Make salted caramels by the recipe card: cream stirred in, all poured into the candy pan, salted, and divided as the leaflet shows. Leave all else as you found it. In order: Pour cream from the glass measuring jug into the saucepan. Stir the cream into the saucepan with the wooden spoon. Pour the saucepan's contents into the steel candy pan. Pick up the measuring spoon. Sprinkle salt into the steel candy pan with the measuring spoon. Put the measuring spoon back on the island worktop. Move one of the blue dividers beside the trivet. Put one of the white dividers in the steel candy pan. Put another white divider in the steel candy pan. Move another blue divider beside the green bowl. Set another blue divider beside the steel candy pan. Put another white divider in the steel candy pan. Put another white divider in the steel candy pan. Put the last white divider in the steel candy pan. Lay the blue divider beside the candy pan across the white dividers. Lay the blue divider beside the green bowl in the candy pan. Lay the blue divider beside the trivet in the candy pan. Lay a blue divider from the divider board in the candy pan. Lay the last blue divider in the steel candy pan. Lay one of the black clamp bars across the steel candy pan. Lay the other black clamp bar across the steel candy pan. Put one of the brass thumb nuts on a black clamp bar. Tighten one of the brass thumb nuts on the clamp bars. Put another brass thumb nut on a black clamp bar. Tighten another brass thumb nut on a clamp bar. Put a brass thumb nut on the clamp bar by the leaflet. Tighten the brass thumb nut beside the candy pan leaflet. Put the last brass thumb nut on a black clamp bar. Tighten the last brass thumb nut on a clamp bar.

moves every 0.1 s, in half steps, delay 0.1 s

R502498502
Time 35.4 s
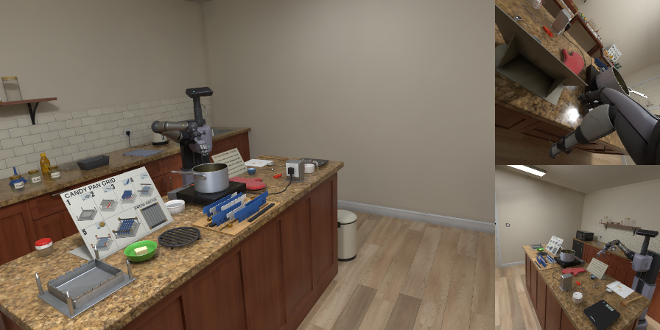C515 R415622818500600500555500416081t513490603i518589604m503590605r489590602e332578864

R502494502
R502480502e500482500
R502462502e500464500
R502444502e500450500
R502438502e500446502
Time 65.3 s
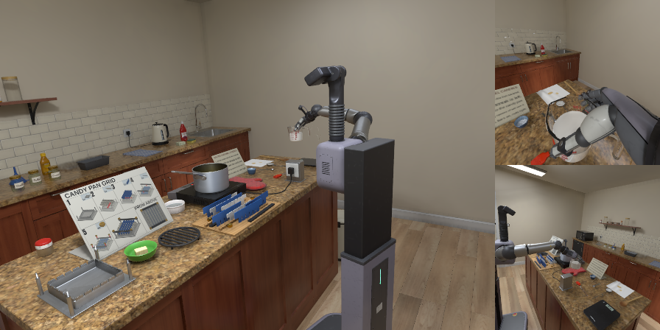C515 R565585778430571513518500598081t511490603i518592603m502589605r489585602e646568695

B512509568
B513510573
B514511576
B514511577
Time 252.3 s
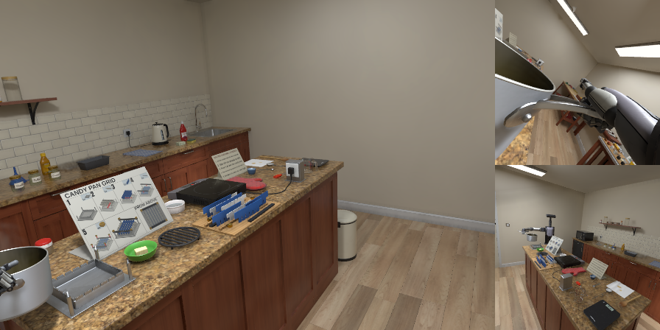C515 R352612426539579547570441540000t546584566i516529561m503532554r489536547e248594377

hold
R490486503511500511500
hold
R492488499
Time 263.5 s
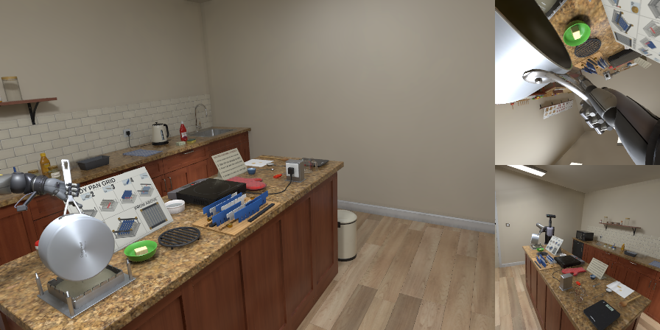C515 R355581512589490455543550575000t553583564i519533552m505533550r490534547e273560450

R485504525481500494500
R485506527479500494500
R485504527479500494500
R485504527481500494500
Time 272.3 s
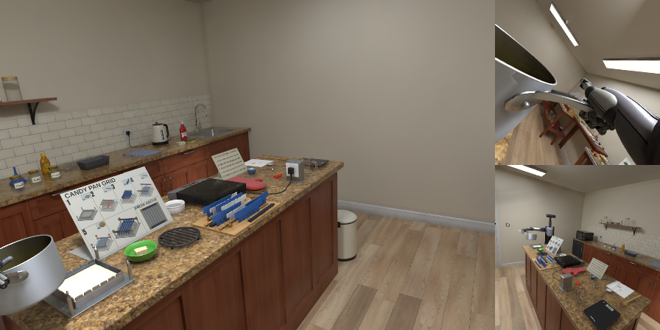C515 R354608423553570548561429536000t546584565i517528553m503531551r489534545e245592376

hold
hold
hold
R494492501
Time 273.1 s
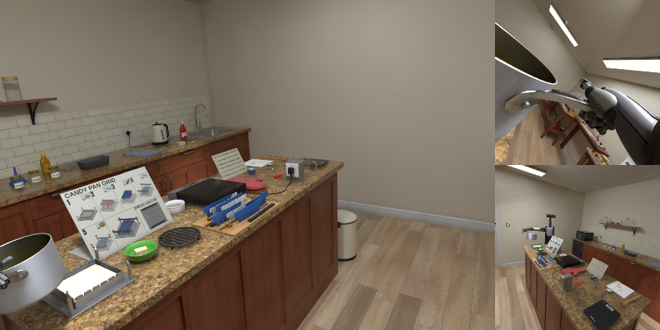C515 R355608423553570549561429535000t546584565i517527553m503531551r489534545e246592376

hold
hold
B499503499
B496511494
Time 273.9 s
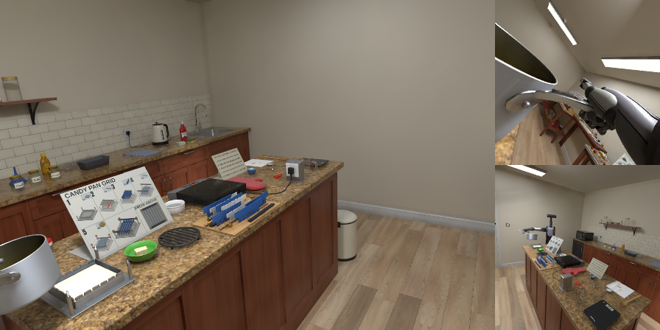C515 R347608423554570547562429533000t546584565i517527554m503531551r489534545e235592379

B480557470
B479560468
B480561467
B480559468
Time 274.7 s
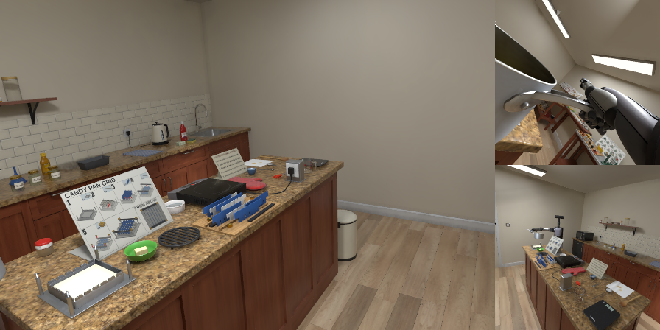C515 R297607426562569537567429522000t546584565i517527553m503531551r489534545e181592403

B493519490
B497508495
B500507494
B502514487
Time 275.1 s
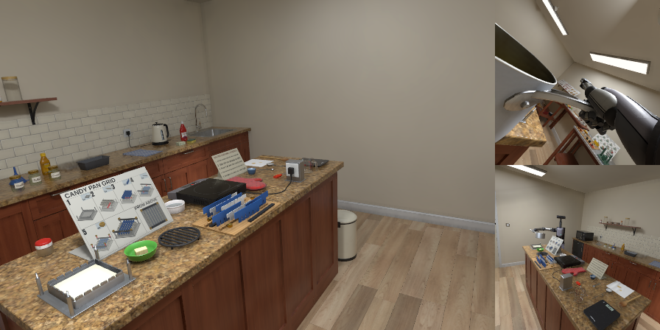C515 R288607428563569534568429519000t546584565i517527553m503531551r489534545e172592409

B502526477
B503537468
B504547460
B506554453
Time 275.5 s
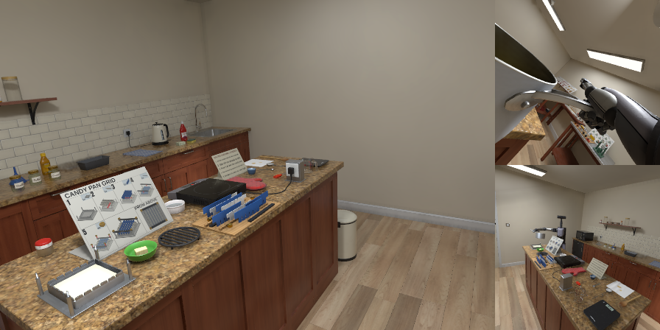C515 R281608427565569530569429514000t546584565i517527553m503531551r489534545e162592415

B507560447
B507564443
B507566441
B508566441
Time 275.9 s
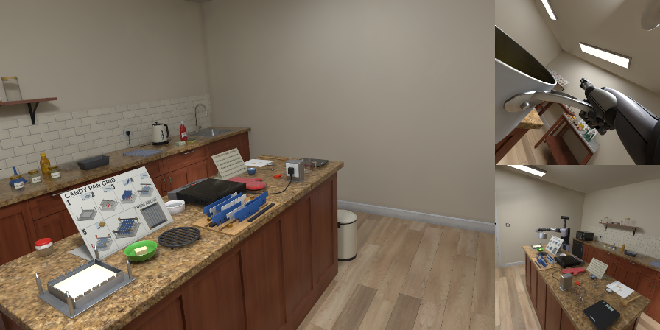C515 R261608429569569520570429504000t546584565i517528553m503531551r489534545e142592436

B508565443
B507561446
B506556450
R496494500512500501500 B505549456
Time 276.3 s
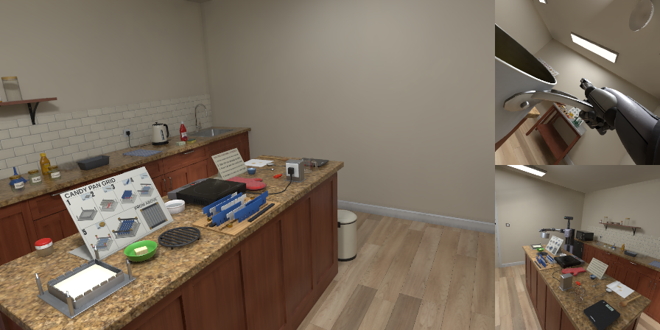C515 R239607435572569507570429492000t546584565i517527553m503531551r489534545e124592461

B504540464
B503531473
B502520482
R498494502510500497500 B500509491
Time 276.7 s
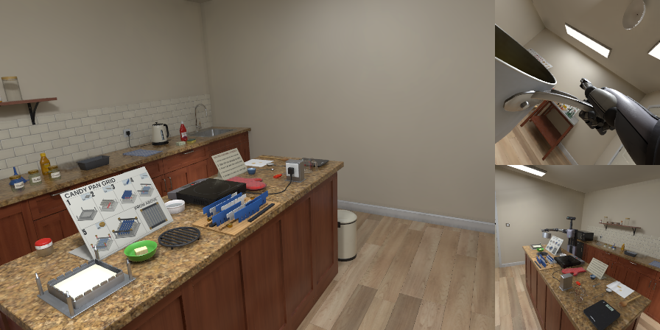C515 R226607440572570500569429484000t546584565i517527553m503531551r489534545e115592479

B500505496
B501510495
B503519491
R498484516 B503529486
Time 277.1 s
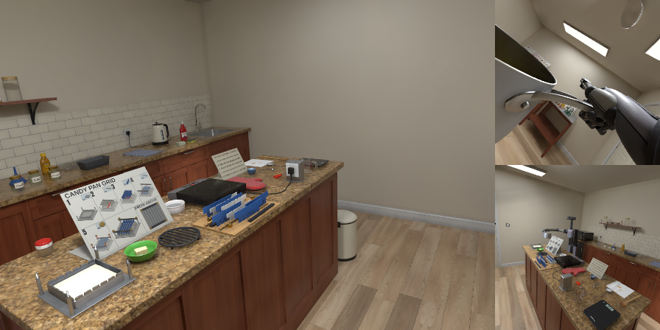C515 R224608439572570498568429482000t546584565i517527553m503531551r489534545e113592483

R498484516 B504537481
B506544477
B507551474
B508557471
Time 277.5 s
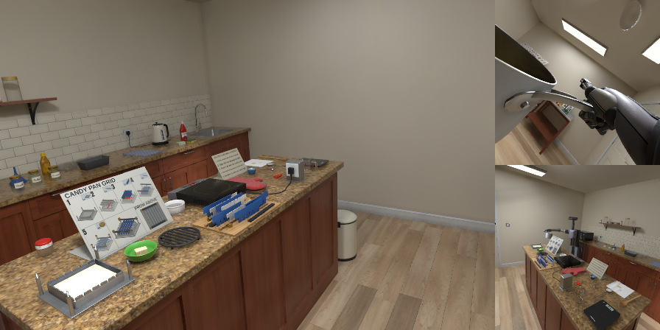C515 R220607450572570494567429479000t546584565i517527553m503531551r489534545e112592498

B508561468
B509565467
B510568465
B510569464
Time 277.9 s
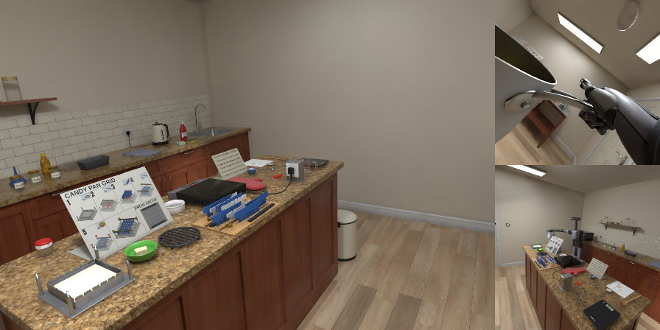C515 R215608466571570487565429473000t546584565i517527553m503531551r489535545e112592525

B510569464
B510568465
B509566466
B508563467
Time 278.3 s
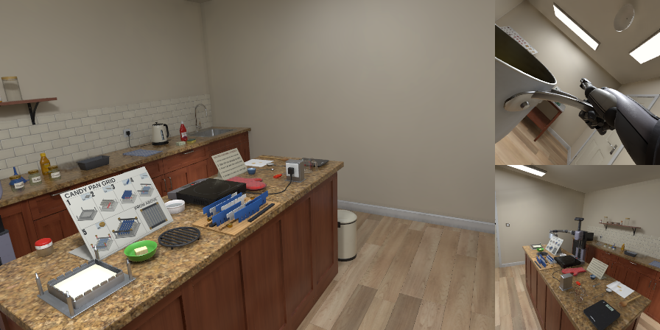C515 R211608486569570480562429466000t546584565i517527553m503531551r489535545e115592555

B508559469
B508554472
B506548476
B505540480
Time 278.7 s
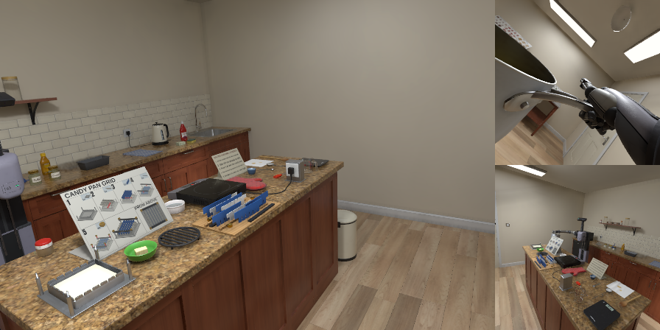C515 R209607503567570473558429460000t546584565i517527553m503531551r489535545e120592580

B504532483
B503524487
B502516492
hold
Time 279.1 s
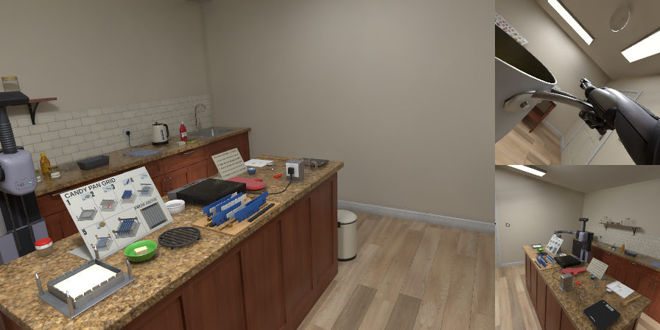C515 R209608512565570470556429457000t546584565i517527553m503531551r489535545e123592595

B500503499
B500506500
B500512500
B500517500
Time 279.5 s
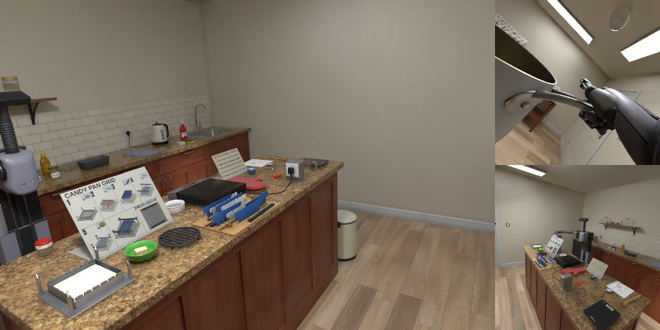C515 R209608513565570470556429456000t546584565i517527553m503531551r489535545e125592597

B500523500
B500528500
B500532500
B500536500
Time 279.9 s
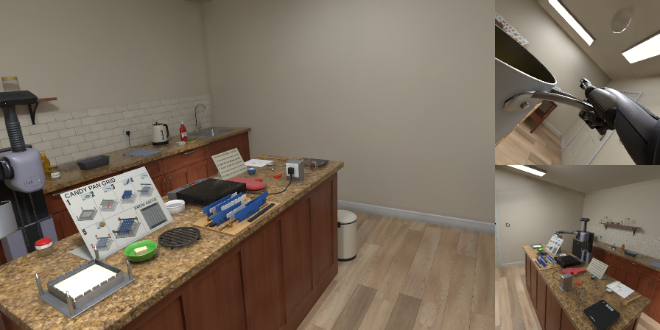C515 R215608522565570469556429457000t546584565i517527553m503531551r489535545e130592605

B500541499
B500546499
B500550500
B500553500
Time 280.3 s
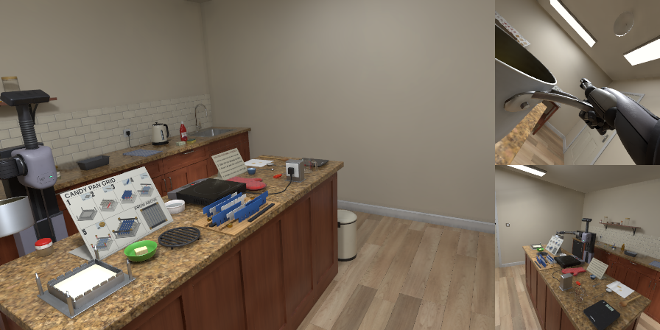C515 R224608536565570469556429456000t546584565i517527553m503531551r489535545e139592620

B500557499
B500560499
B500563499
B500566500
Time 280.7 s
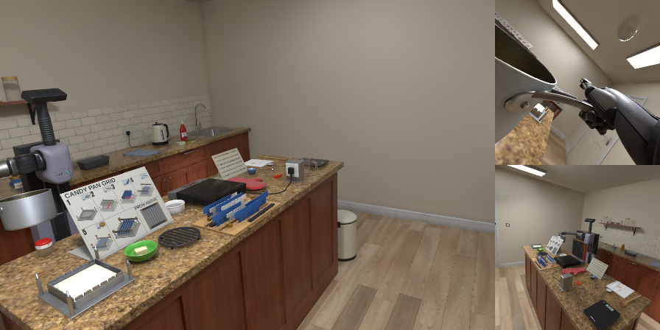C515 R237608557565570469556429456000t546584565i517527553m503531551r489535545e153592640

B500568500
B500570499
B500572499
R497490506509500491500 B500573499
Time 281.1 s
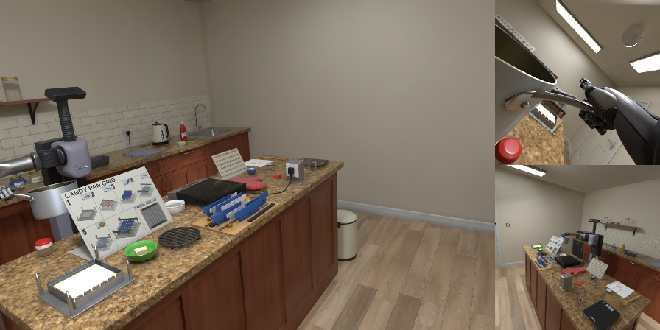C515 R254608581565570469556429456000t546584565i517527553m503531551r489535545e169592665

B500574499
B500574499
B500575500
B500575500
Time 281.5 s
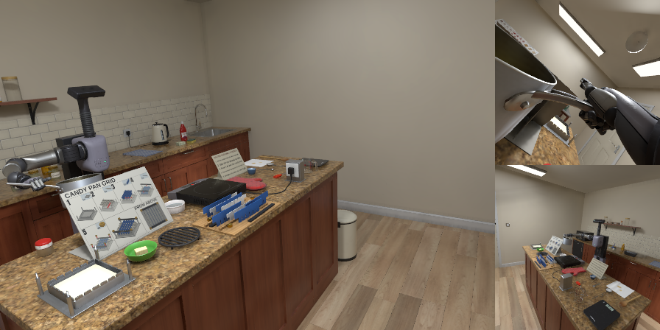C515 R271608608565569469555429456000t546584565i517527553m503531551r489535545e187592691

B500574499
B500573499
B500572499
B500570500
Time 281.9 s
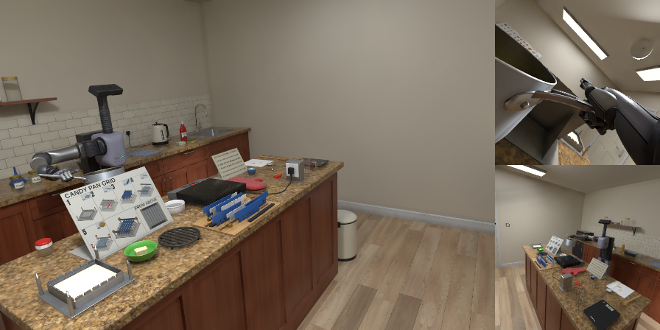C515 R289608634565569469555429456000t546584565i517527553m503531551r489535545e205592718

B500568500
B500566499
B500563499
B500560499
